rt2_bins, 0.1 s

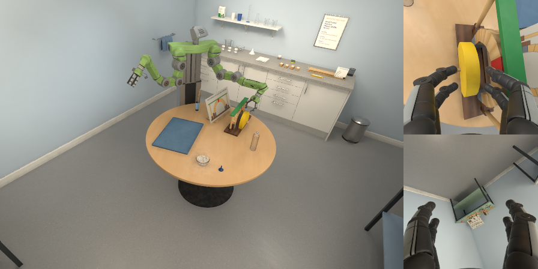R 267 -712 479, 24 -66 -71, 94 -3 34, 126, tips 18 -74 147, 18 74 147, -18 74 147, -18 -74 147. L 608 362 202, 1 -49 -87, -85 -46 25, 51, tips 19 34 146, 18 -33 147, -18 -33 146, -18 33 146. Base. Camera 2125 -958 1332, -70 37 -61, 43 90 6

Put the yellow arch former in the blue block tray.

0 128 128 128 128 128 128 0 128 128 128 128 128 128 128 128 128 128 128 128 128 128 128 128 128 128 151 128 128 128 128 128 128 128 128 128 128 128 128 128 128 128
